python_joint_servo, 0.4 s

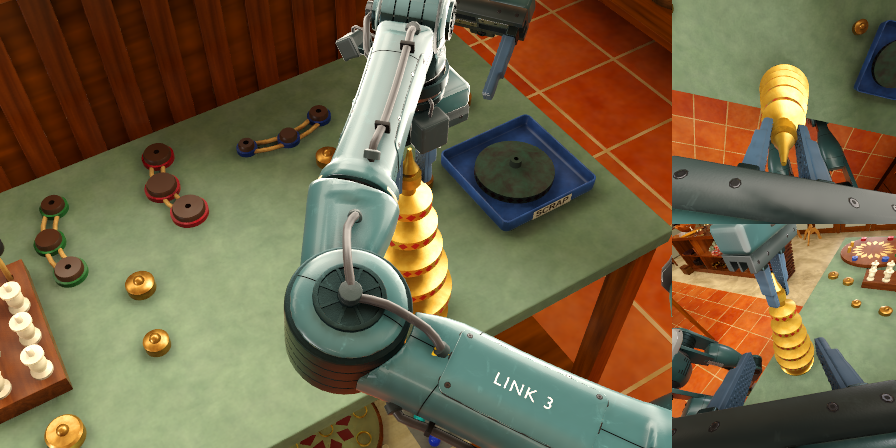R joints 58 58 -43 98 -53 79 -59, 449 -178 286, -6 86 -50, 100 7 0, 70. L joints 99 8 -84 84 98 -99 -135, 441 -32 263, 0 0 -100, -53 -85 0, 27. Torso joints 379. Base. Camera 195 504 891, 35 -54 -77, -87 -49 -5
right.servo_j([1.010, 1.007, -0.753, 1.704, -0.922, 1.381, -1.023])
right.gripper.move(0.070)
left.servo_j([1.728, 0.137, -1.461, 1.463, 1.713, -1.719, -2.350])
left.gripper.move(0.027)
torso.move(0.379)
base.move(0.000, 0.000, 0.000)

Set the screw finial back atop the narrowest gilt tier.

right.servo_j([1.011, 1.006, -0.754, 1.703, -0.923, 1.382, -1.023])
left.servo_j([1.717, 0.138, -1.452, 1.467, 1.701, -1.724, -2.837])
left.gripper.move(0.000)
